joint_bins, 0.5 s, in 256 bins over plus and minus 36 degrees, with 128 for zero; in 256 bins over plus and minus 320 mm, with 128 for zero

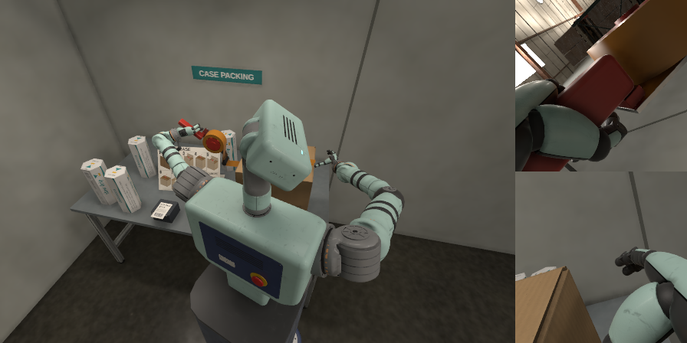R joints 74 28 -87 56 81 3 79, 656 22 427, 12 89 -44, 99 -11 4, 81, tips 15 -31 89, 18 110 90, 3 110 91. L joints 30 40 68 57 147 -130 -92, 441 587 564, 99 -13 6, 15 89 -44, 0, tips 31 -47 90, 16 -28 66, 5 -27 63. Torso joints 448. Base. Camera -342 -197 1157, 66 39 -64, 50 -86 0

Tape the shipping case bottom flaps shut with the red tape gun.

129 128 126 128 128 130 130 255 128 128 128 128 128 128 128 128 128 131 143 115 138 124 127 136 0 128 128 128 128 128 128 128 128 128 128 128 128 128
